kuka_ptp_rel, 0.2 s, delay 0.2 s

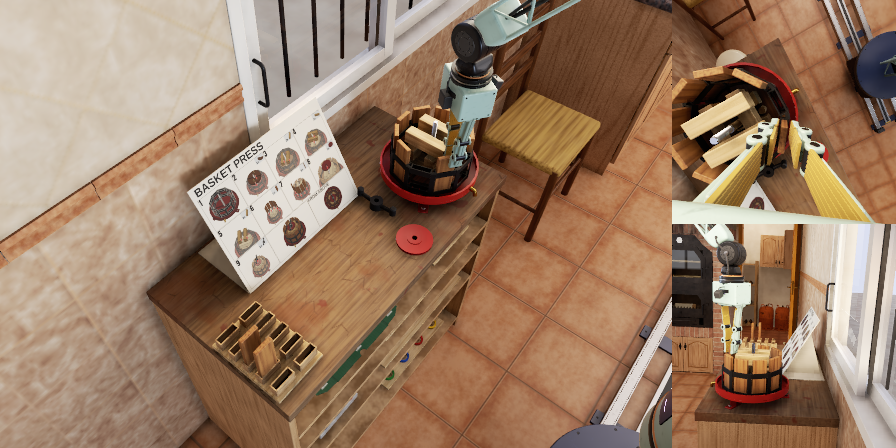R joints 11 42 98 0 41 115, 821 -160 1033, 0 0 -100, -81 59 0, 21. Torso joints 216. Camera 375 819 2051, 41 -47 -78, -77 -64 -1

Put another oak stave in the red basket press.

PTP_REL {A1 -0.01, A2 -0.92, A3 -0.25, A4 -0.03, A5 1.11, A6 0.03}
GRIP(16.9)
